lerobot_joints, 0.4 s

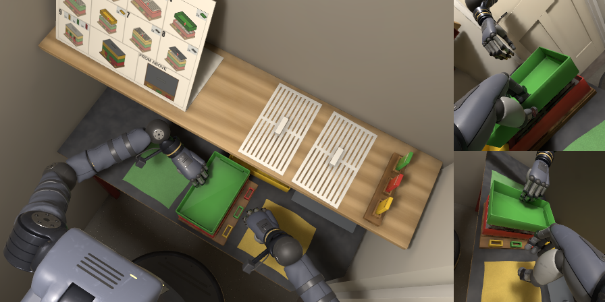R joints 51 67 -76 129 64 -46 2, 387 -163 892, 0 0 -100, 50 87 0, 35, tips 15 22 125, 21 72 126, 4 72 126, -12 72 122, -27 74 109. L joints 28 32 -40 92 92 -74 -77, 440 76 832, 0 -30 -95, 24 92 -29, 0, tips 17 -40 124, 21 -53 126, 5 -50 125, -12 -48 120, -26 -48 108. Torso joints 723. Base. Camera 160 -166 2115, 31 16 -94, 51 -86 3
{"right_j1.pos": 51.2, "right_j2.pos": 67.1, "right_j3.pos": -75.6, "right_j4.pos": 129.1, "right_j5.pos": 63.6, "right_j6.pos": -45.7, "right_j7.pos": 2.1, "right_grip.pos": 36, "right_thumb_x.pos": 14.9, "right_thumb_y.pos": 21.9, "right_thumb_z.pos": 124.7, "right_index_x.pos": 21.2, "right_index_y.pos": 71.6, "right_index_z.pos": 125.8, "right_middle_x.pos": 3.6, "right_middle_y.pos": 71.9, "right_middle_z.pos": 125.5, "right_ring_x.pos": -12.2, "right_ring_y.pos": 72.0, "right_ring_z.pos": 121.8, "right_little_x.pos": -27.2, "right_little_y.pos": 73.7, "right_little_z.pos": 108.8, "left_j1.pos": 27.5, "left_j2.pos": 32.4, "left_j3.pos": -39.6, "left_j4.pos": 92.3, "left_j5.pos": 92.1, "left_j6.pos": -74.0, "left_j7.pos": -76.8, "left_grip.pos": 0, "left_thumb_x.pos": 16.6, "left_thumb_y.pos": -39.8, "left_thumb_z.pos": 123.6, "left_index_x.pos": 21.4, "left_index_y.pos": -52.8, "left_index_z.pos": 125.7, "left_middle_x.pos": 5.5, "left_middle_y.pos": -49.8, "left_middle_z.pos": 125.5, "left_ring_x.pos": -11.8, "left_ring_y.pos": -47.9, "left_ring_z.pos": 119.6, "left_little_x.pos": -26.2, "left_little_y.pos": -47.9, "left_little_z.pos": 108.5, "t1.pos": 723.2, "forward.pos": 0.0, "left.pos": 0.0, "turn_left.pos": 0.0}

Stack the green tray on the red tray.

{"right_j1.pos": 51.2, "right_j2.pos": 67.2, "right_j3.pos": -75.6, "right_j4.pos": 129.2, "right_j5.pos": 63.5, "right_j6.pos": -45.7, "right_j7.pos": 2.2, "right_grip.pos": 36, "right_thumb_x.pos": 14.7, "right_thumb_y.pos": 22.0, "right_thumb_z.pos": 124.7, "right_index_x.pos": 21.1, "right_index_y.pos": 71.5, "right_index_z.pos": 125.9, "right_middle_x.pos": 3.6, "right_middle_y.pos": 72.0, "right_middle_z.pos": 125.5, "right_ring_x.pos": -12.2, "right_ring_y.pos": 71.3, "right_ring_z.pos": 121.7, "right_little_x.pos": -28.0, "right_little_y.pos": 73.3, "right_little_z.pos": 109.5, "left_j1.pos": 28.1, "left_j2.pos": 31.5, "left_j3.pos": -40.8, "left_j4.pos": 90.8, "left_j5.pos": 90.4, "left_j6.pos": -73.9, "left_j7.pos": -75.7, "left_grip.pos": 0, "left_thumb_x.pos": 9.5, "left_thumb_y.pos": -63.9, "left_thumb_z.pos": 111.9, "left_index_x.pos": 19.4, "left_index_y.pos": -35.2, "left_index_z.pos": 117.4, "left_middle_x.pos": 5.1, "left_middle_y.pos": -41.5, "left_middle_z.pos": 121.1, "left_ring_x.pos": -11.0, "left_ring_y.pos": -45.5, "left_ring_z.pos": 118.8, "left_little_x.pos": -26.6, "left_little_y.pos": -46.8, "left_little_z.pos": 108.0, "t1.pos": 723.2, "forward.pos": 0.0, "left.pos": 0.0, "turn_left.pos": 0.0}
